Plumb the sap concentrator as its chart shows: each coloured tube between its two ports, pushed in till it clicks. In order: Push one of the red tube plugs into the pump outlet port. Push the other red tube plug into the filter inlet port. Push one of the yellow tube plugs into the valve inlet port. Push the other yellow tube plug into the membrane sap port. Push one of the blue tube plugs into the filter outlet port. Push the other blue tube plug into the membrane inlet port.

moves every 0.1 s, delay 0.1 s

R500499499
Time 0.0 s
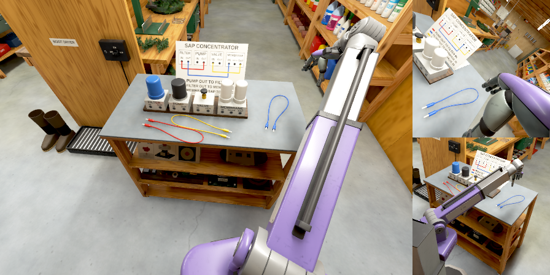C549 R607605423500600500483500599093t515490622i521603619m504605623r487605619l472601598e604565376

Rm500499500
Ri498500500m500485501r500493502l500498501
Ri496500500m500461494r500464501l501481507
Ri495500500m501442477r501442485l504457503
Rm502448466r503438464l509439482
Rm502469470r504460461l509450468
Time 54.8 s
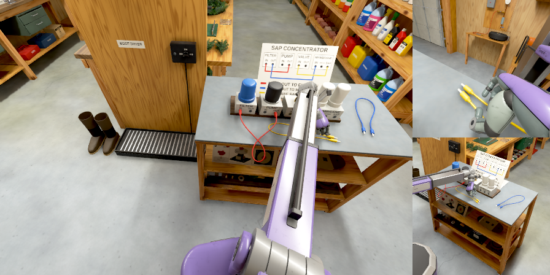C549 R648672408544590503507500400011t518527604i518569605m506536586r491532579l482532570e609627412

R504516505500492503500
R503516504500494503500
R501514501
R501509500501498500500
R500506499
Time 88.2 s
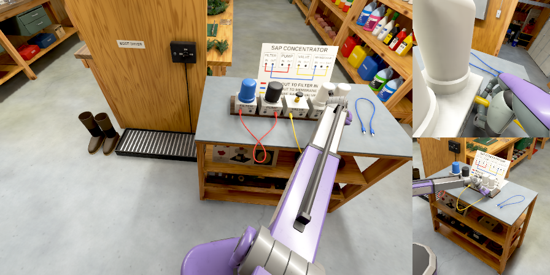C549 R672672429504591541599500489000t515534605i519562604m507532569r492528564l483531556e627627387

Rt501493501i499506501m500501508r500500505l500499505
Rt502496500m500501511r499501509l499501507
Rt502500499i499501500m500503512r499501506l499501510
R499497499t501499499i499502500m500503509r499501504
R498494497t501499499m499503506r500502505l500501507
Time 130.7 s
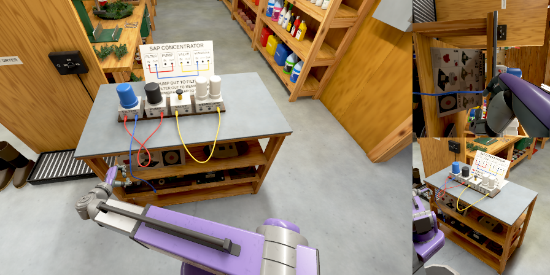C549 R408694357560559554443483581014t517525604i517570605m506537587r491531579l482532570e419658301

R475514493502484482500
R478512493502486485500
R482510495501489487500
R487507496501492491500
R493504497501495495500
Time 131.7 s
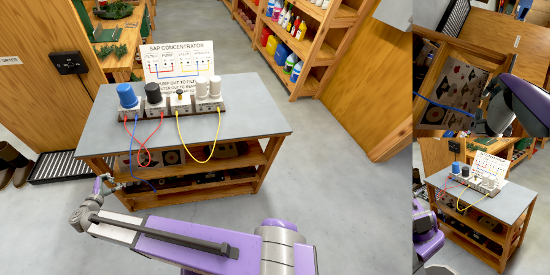C549 R397700354558541570423500564014t517525604i517570605m506537587r491531579l482532570e413667297

R501500500
R501503500e499504500
R500507500e498508500
R500511500e499513500
R501515500e498517500
R501519500e499521500
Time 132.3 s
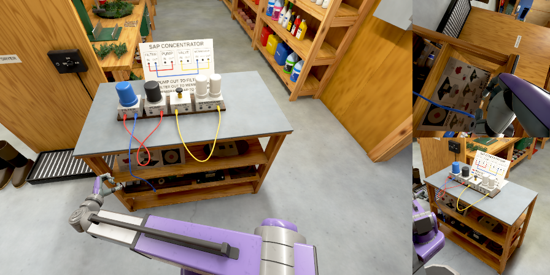C549 R397702354558541570423500564014t517525604i517570605m506537587r491531579l482532570e414669296

R501523500e499525500
R501526500e498528500
R501530500e498531500
R501530500e498531500
R500528500e498529500
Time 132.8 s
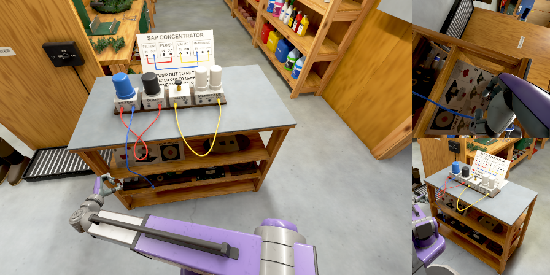C549 R398701354558541570423500564014t517525604i517570605m506537587r491531579l482532570e414668296

R500524500e498526500
R501525500e498526500
R501525500e499526500
R501524500e499526500
R501524500e498526500
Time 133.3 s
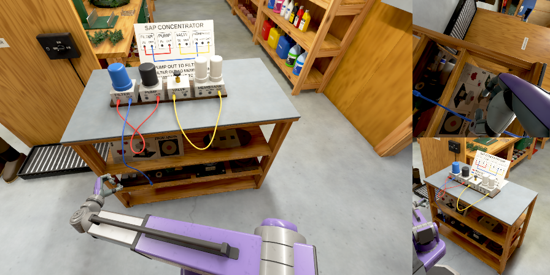C550 R394706353559541570424500565014t517525604i517570605m506537587r491531579l482532570e409673295

R501524500e499526500
R500525500e498526500
R500524500e498526500
R501525500e498526500
R501523500e499525500
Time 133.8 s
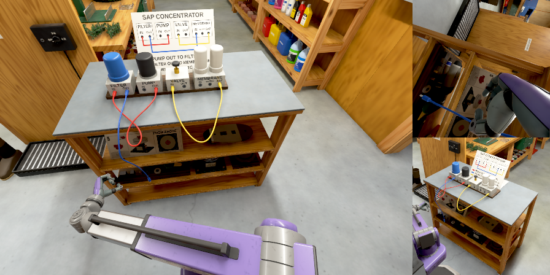C550 R399703355559541570424500565014t517525604i517570605m506537587r491531579l482532570e415669297

R501525500e499527500
R500524500e498526500
R500525500e498526500
R500523500e499525500
R501524500e499526500
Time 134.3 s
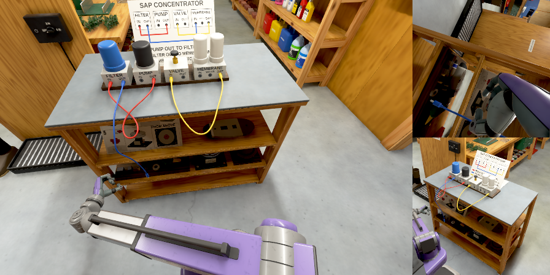C549 R395699356559541570424500564014t517525604i517570605m506537587r491531579l482532570e411666298

R501524500e499526500
R501525501e499527500
R501524501e499526500
R501524500e499526500
R500524500e499526500
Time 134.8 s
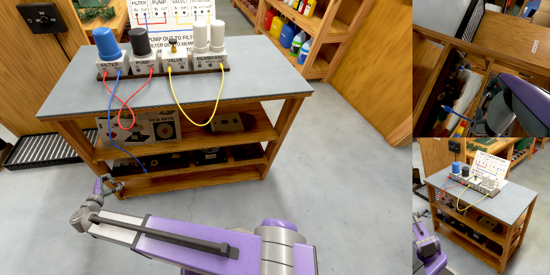C550 R394703356560541569424500565014t517525604i517570605m506537587r491531579l482532570e409670298

R500524500e498526500
R500522500e499524500
R501518500e499521500
R501514500e500516499
R501510500
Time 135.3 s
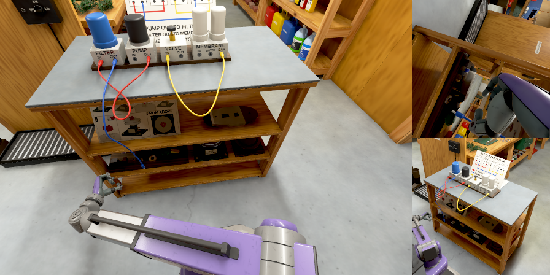C549 R397699355559541570424500565014t517525604i517570605m506537587r491531579l482532570e412667297

R500506500e499508499
hold
hold
hold
hold
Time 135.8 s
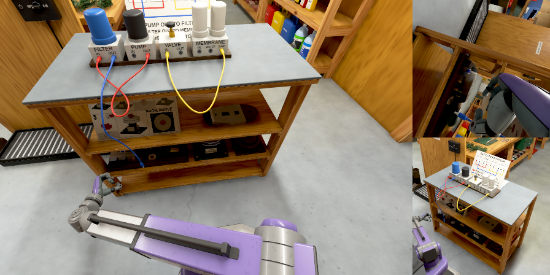C550 R395699353559541569424500565014t517525604i517570605m506537587r491531579l482532570e410666295

R503500503500499500500
R507501506500497500500
R512501511500493500500
R516502516500489500500
R521503522500486500500
R525504526500484500500
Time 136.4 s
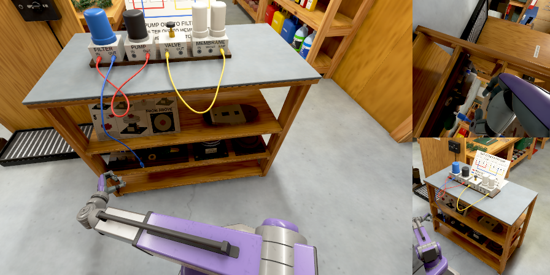C550 R399700358552541575418500557014t517525604i517570605m506537587r491531579l482532570e422667300

R527504527500483500500
R527504528500483500500
R524503525500485500500
R521503521500487500500
R515502514500491500500
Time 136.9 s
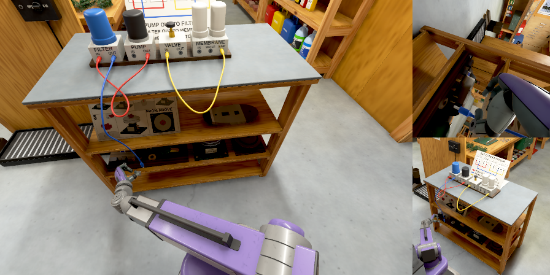C550 R410702371530540586406501533014t517525604i517570605m506537587r491531579l482532570e444668310

R510501509500494500500
R505500505
hold
R501500500
hold
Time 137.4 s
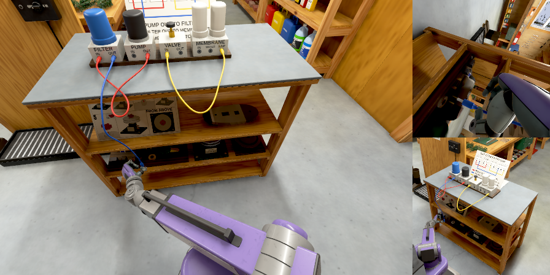C550 R414702375524540588403501526014t517525604i517570605m506537587r491531579l482532570e448668313

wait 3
R501501504500500501500t500501500i500499500
R502504508t501504499i501496499m500499498r500500498l501500499
R504508514t500501500i500499500m500499500r500500499l501500501
R504510517t500502499i500498499l501500500
R504510518500499501500t500504499i500496499m500499497r500499497l501500498
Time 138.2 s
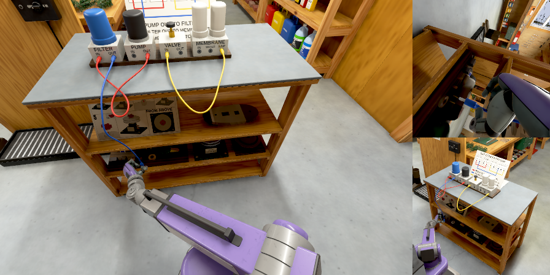C550 R414705378524541588403500526010t517527604i518568605m506536586r491531578l482532570e449671317

R504509515t500500501i500500501m500501500r500500499l500500501
R503507511t500499501i500501501r500500501
R502505507r500500501l500500502
R502502504
hold
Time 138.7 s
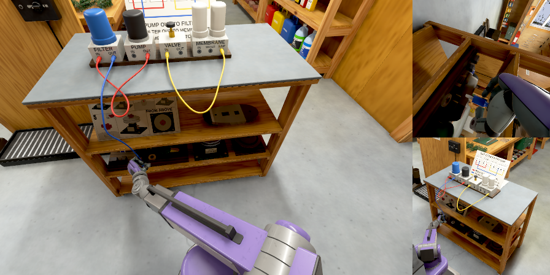C550 R416709384523541588403499525010t517527604i518568605m506536586r491531578l482532570e450674322

hold
Rt500502500i500498500
Rt500505500i500495499
hold
Ri501495499
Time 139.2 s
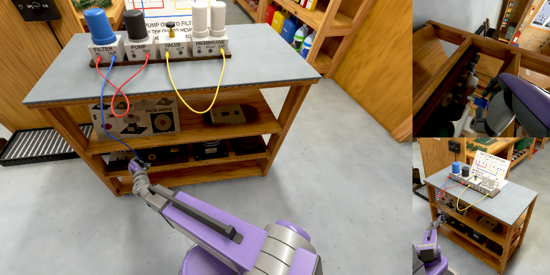C550 R416709385523541588403499525006t517530604i518565605m506537586r491531578l482532570e450674322

Ri501495499
Rt501501500i501495499
Rt500502500i500496499
Rt500503500i500496499
Rt500501499i500498499
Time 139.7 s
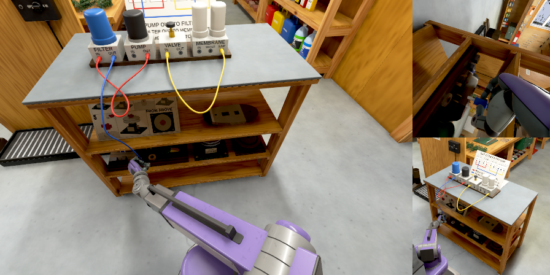C550 R416709384523541588403499525000t517533604i519559604m506537586r491531578l482532570e450674322

Rt501505497i501494497m500499497r500499496l501500498
Rt501510494i502490494m500498496l502499496
Rt501511494i502490494m500498496r500499496
R500499500t501512493i502488493m500498496r500499496l502500496
R499497497500501500500t501513493m500498496r500499496l502500496
